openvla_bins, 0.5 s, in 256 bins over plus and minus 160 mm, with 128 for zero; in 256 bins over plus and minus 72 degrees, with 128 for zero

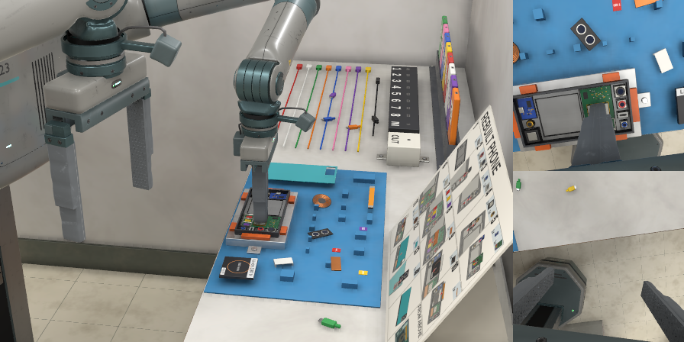R -172 37 961, 1 90 44, -43 40 -81, 128. L 8 80 1503, 1 90 44, -16 44 -88, 0. Base. Camera 768, -1 -90 -44

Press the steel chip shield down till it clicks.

129 128 128 128 128 128 255 134 117 119 128 134 131 0 128 128 128
